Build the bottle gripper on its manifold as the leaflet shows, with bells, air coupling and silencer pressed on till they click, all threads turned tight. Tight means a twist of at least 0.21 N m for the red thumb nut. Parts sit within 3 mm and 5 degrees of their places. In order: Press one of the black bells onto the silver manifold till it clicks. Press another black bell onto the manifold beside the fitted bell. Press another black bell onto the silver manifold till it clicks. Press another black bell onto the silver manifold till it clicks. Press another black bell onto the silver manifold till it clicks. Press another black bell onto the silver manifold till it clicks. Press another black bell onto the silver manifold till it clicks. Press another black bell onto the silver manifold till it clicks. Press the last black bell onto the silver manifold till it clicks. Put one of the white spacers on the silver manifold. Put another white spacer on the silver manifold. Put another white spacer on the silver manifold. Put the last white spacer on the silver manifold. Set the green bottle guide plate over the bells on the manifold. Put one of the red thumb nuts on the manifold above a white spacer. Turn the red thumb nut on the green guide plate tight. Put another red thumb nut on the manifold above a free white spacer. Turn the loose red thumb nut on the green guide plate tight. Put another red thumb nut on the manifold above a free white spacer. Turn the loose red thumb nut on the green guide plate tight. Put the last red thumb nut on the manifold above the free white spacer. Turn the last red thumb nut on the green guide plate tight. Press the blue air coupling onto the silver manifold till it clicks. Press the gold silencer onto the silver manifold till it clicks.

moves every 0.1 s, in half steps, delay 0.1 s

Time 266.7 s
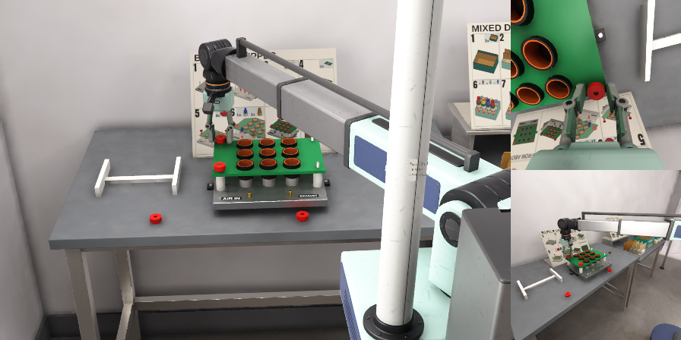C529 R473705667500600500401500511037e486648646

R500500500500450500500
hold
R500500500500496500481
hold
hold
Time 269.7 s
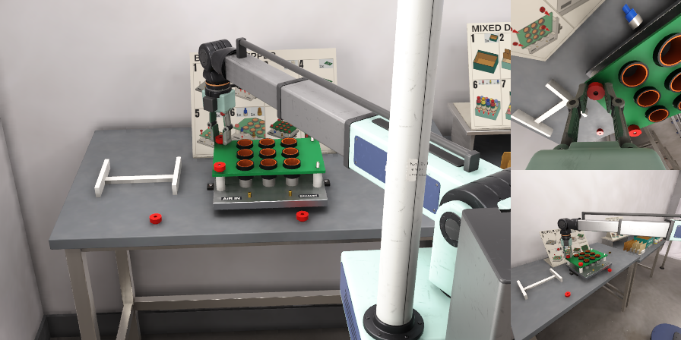C529 R473706667500600500575500434028e486648646

R500500500500640500500
R500500500500640500500
R500500500500640500500
R500500500500640500500
R500500500500632500500
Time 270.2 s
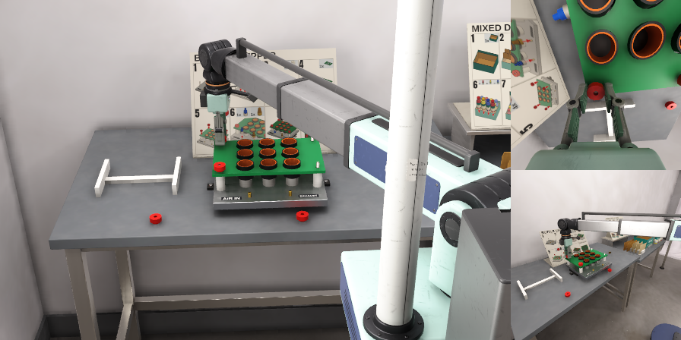C529 R473706667500600500480500402028e486649646

R500500500500594500500
R500500500500550500500
hold
hold
hold
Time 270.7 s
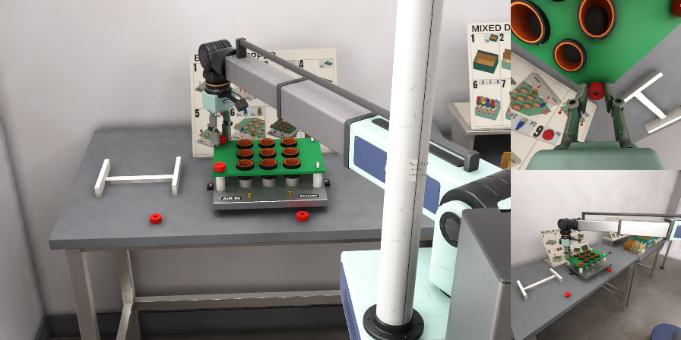C529 R473706667500600500427500432028e485649646

R500500500500500500510
R500500500500500500509
hold
hold
R500500500500492500500
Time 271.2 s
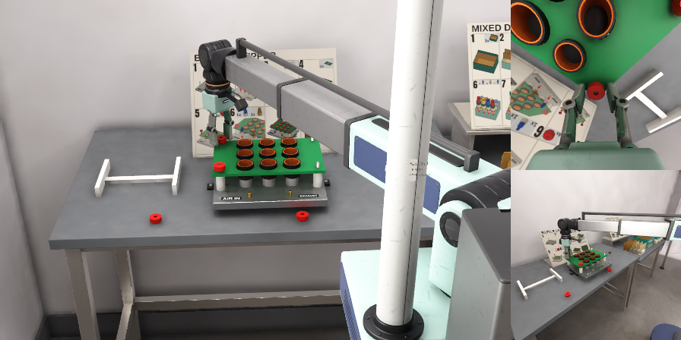C529 R473706667500600500427500432037e485649646

R500500500500454500500
R500500500500410500500
R500500500500376500500
R500500500500364500500
R500500500500360500500
